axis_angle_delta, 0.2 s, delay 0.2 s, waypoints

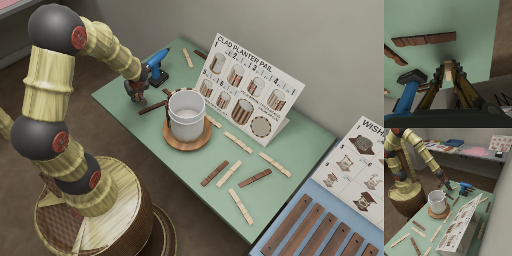R 435 272 42, 14 41 -90, -94 34 1, 19. Base. Camera 23 -472 1001, 40 38 -83, 69 -72 0

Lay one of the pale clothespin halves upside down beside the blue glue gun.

position: 0.2 0.3 -1.3; rotation: -0.94 0.33 0.02 15.3; gripper: 1.7
base: 0.0 0.0 0.0
